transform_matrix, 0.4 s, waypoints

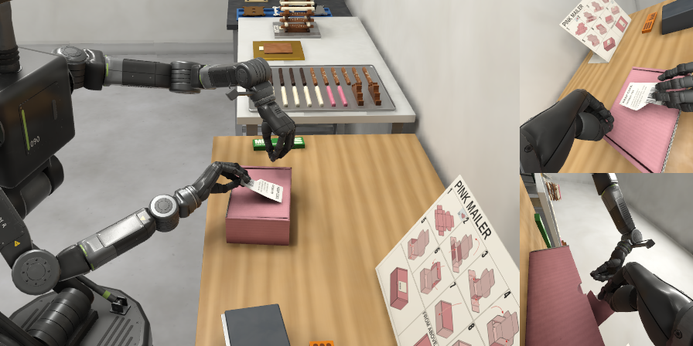R 584 89 116, 82 48 -31, -13 69 71, 0, tips 12 52 120, 21 43 123, 3 55 127, -12 46 119, -27 49 109. L 635 196 143, -8 -6 -99, -92 39 5, 0, tips 14 -43 124, 22 -52 126, 4 -50 125, -12 -51 122, -28 -53 109. Base. Camera 954 -1036 896, -23 81 -54, 96 28 0
right matrix: -0.557 -0.126 0.821 0.584 0.547 0.689 0.476 0.089 -0.625 0.714 -0.315 0.116; gripper: 0.000; thumb: 0.012 0.052 0.120; index: 0.021 0.043 0.123; middle: 0.003 0.055 0.127; ring: -0.012 0.046 0.119; little: -0.027 0.049 0.109
left matrix: -0.384 -0.920 -0.082 0.635 -0.919 0.389 -0.061 0.196 0.088 0.052 -0.995 0.143; gripper: 0.000; thumb: 0.014 -0.043 0.124; index: 0.022 -0.052 0.126; middle: 0.004 -0.050 0.125; ring: -0.012 -0.051 0.122; little: -0.028 -0.053 0.109
base: 0.000 0.000 0.000

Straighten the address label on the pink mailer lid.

right matrix: -0.549 -0.129 0.826 0.583 0.549 0.689 0.473 0.088 -0.629 0.714 -0.307 0.112; thumb: 0.019 0.075 0.106; index: 0.019 0.035 0.119; middle: 0.005 0.033 0.114
left matrix: -0.383 -0.920 -0.082 0.635 -0.919 0.389 -0.061 0.196 0.088 0.052 -0.995 0.142; thumb: 0.016 -0.045 0.123; index: 0.022 -0.050 0.125; middle: 0.004 -0.049 0.125; little: -0.028 -0.054 0.109
